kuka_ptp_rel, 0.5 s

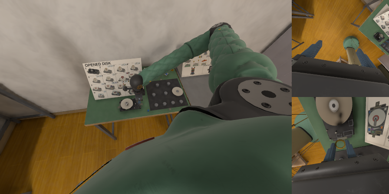R joints 75 55 -112 131 -121 71 16, 487 -203 83, 0 0 -100, 92 -39 0, 32. L joints 160 78 -134 118 113 -106 38, 549 500 642, 0 0 -100, 0 -100 0, 110. Torso joints 870. Base. Head -32 58. Camera 120 -34 770, 45 -28 -85, -52 -85 0

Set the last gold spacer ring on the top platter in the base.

R: PTP_REL {A1 -0.51, A2 -9.36, A3 2.44, A4 -5.48, A5 2.57, A6 1.41, A7 3.25}
R: GRIP(0.2)
L: PTP_REL {A1 0.13, A2 -0.13, A3 0.11, A4 0.13, A5 0.19, A6 -0.07, A7 0.23}
SET_torso({t1 -1.0})
